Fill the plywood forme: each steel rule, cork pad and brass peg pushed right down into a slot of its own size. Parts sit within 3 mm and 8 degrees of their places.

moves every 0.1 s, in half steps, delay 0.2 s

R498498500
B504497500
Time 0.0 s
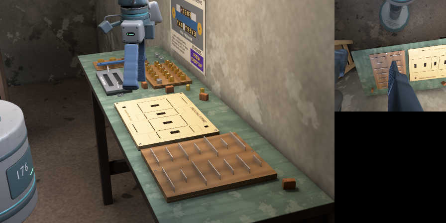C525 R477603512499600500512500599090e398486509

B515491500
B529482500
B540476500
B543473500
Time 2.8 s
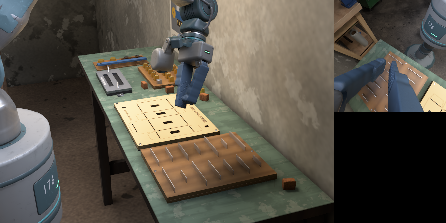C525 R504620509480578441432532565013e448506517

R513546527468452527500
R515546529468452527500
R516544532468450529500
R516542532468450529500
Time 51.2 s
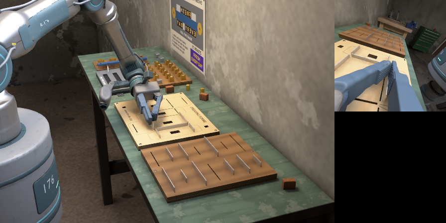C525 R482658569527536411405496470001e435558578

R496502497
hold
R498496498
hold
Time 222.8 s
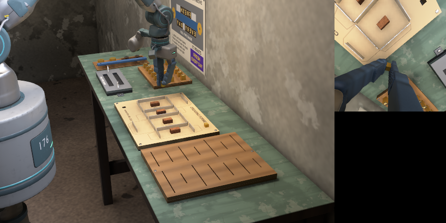C525 R483656636499600504429496571011e433519595

R393504419501550506500
R404508427501544504500
R422508438501536504500
R449512460502524502500
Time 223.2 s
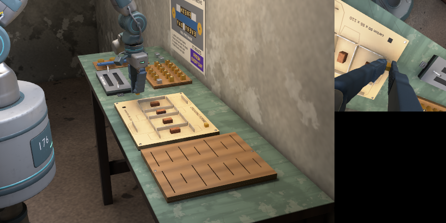C525 R461656620498600507458493591011e426508588

R474516479500512502500
R489520492500504502500
R496518497
R498510498
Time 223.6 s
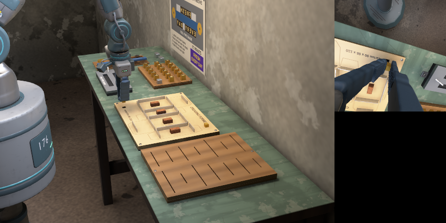C525 R454660615498600507469492595011e426508587

hold
hold
hold
R498502498
R498508498
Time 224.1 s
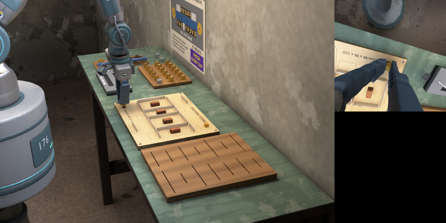C525 R454662615497600508469492595011e427509588

R500510498
R502508498
R500506498
R498506498
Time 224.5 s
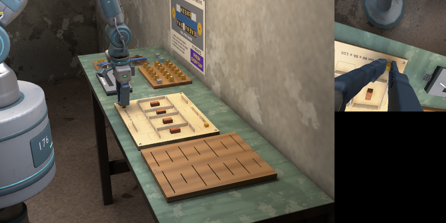C525 R454663614497600507469492595011e428510589

R498504500
hold
hold
R498500500500500498510
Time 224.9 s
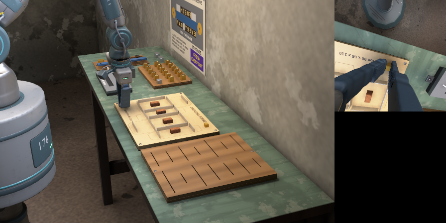C525 R454665614497600507469492595011e429511589

R498500500500500498508
hold
hold
hold
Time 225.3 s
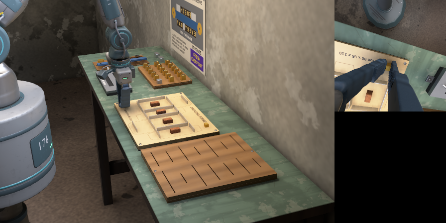C525 R454665614498600507469492595019e429511589

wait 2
R498500502
hold
R496500501
hold
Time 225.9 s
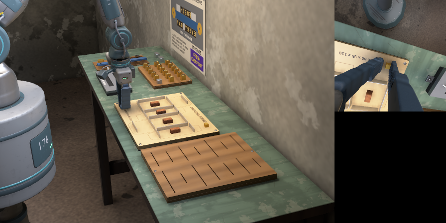C525 R454665615498600507469492595019e429511590

hold
hold
R496490499
R496480499
R498474498
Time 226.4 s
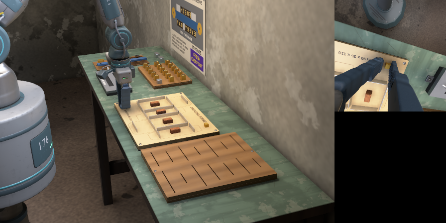C525 R454664615498600507469492595019e428511590

R499478496500500500500
R500488490494500499500
R503494484490500498500
R505498485491500496500
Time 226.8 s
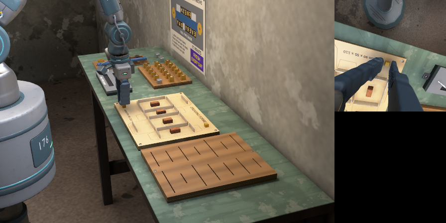C525 R454661614498600507469493595019e426509588

R504502489493500497500
R500502492
hold
hold
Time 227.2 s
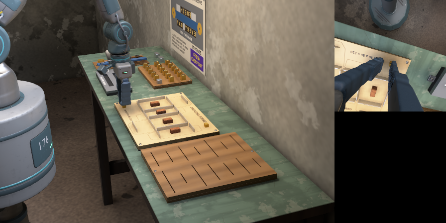C525 R455661612500600501469499595019e426509589

hold
R498498500
R498500500
R498504500
R498506498
R498506498
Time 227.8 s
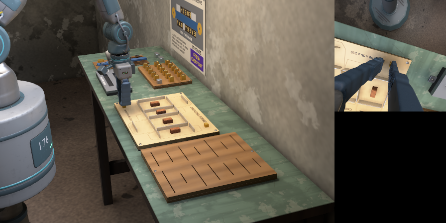C525 R455662612500600500469500595019e426509589

R498498498
hold
hold
hold
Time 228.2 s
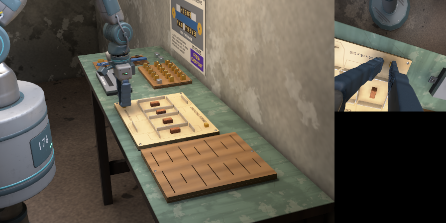C525 R455662612500600500469500595019e426509589

hold
hold
R496488497
R496478497
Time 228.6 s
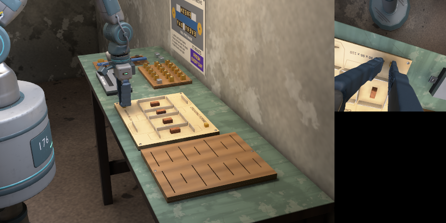C525 R455662612500600500469500595019e426509589

R498464498
R505454495500502500540
R518438483498508500540
R534422470500516500540
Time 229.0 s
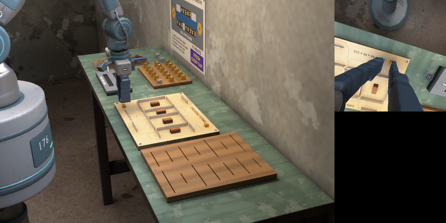C525 R456656611500600500469500595019e423505586

R554404453500522500540
R569392440500528500540
R576392433498532500527
R578398433498534500500
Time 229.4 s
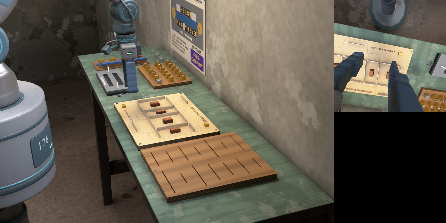C525 R466637603500600500484500599077e417496573

R578418433498532500500
R578442433498532500500
R571476438498530500500
R559502448498526500500
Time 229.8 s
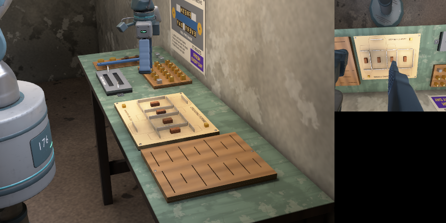C525 R482620589500600500508500600090e416493563

R539516465498516498500
R520516481500508498500
R503508493
R499502496
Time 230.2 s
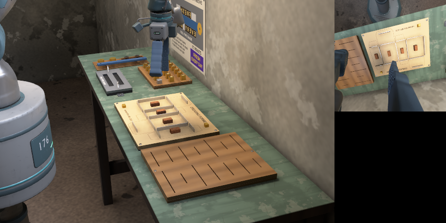C525 R492622581500600500521500598090e422496561

hold
hold
hold
hold
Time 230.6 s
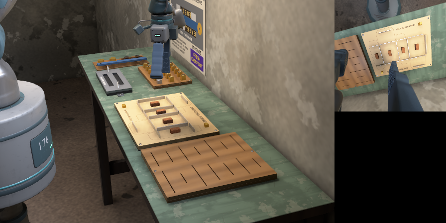C525 R492623581500600500521500598090e422496561

hold
hold
hold
hold
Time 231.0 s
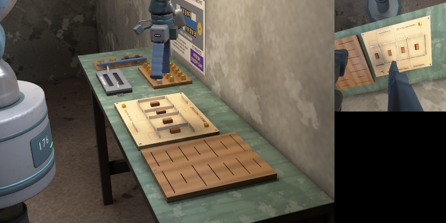C525 R492623581500600500521500598090e422496561

hold
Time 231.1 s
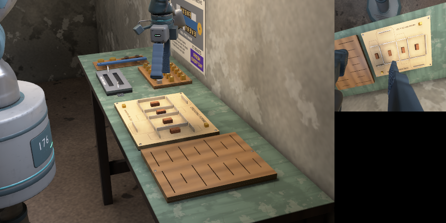C525 R492623581500600500521500598090e422496561

hold
hold
hold
hold
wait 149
done
